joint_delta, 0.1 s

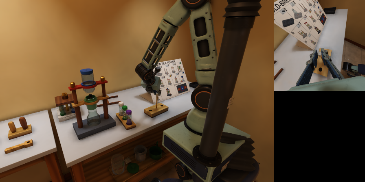R joints -21 9 4 143 110 -52 143, 389 -57 886, 35 -64 -68, -87 -49 1, 17. Torso joints 246. Base. Camera -260 537 1278, 76 -51 -40, -56 -83 -1

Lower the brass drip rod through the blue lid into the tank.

R502474502494524489462483 B500500500
